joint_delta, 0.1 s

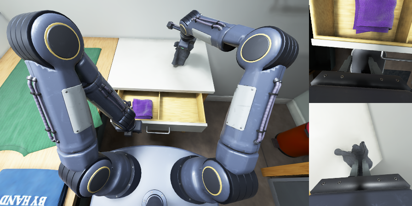R joints -10 49 8 67 -50 47 -34, 699 -124 939, 53 -7 -85, 80 -30 52, 9. L joints -24 39 -5 145 -98 18 118, 262 128 753, 10 1 -100, 0 -100 -1, 50. Torso joints 448. Base. Head 3 60. Camera 39 3 1444, 49 3 -87, 5 -100 0

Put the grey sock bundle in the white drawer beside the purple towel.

R454430450603502530664491 B500500500
